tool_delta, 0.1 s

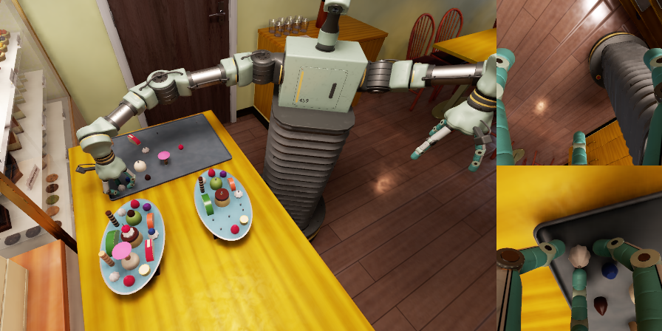R -444 747 556, 0 100 0, 28 0 96, 36, tips 0 -26 146, 23 13 147, -22 13 146. L 554 455 489, 0 100 0, -97 0 -25, 142, tips 0 82 147, 71 -41 147, -71 -41 147. Base. Camera 766, 3 74 67, 100 -4 0

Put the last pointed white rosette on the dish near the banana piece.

R500500501500500500491t500504500i496497500m504497500 L500500500 B500500500
